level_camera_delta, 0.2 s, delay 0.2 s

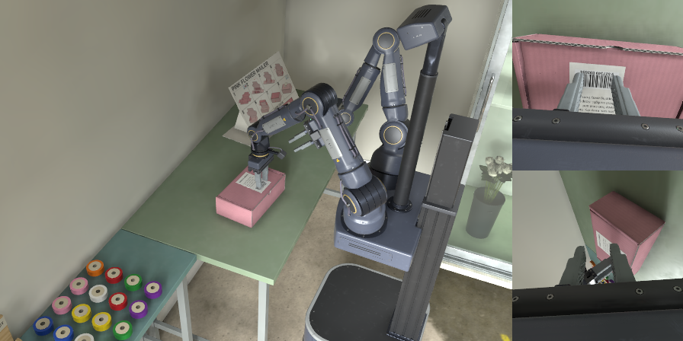R 160 1228 1748, -84 53 -9, 53 79 -31, 31. L 35 1301 1614, 6 100 -3, -51 0 -86, 36. Base. Camera 1408, 1 61 79, 100 -1 0

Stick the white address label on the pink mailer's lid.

R499500500500500500500 L506517497500500500500 B500500500
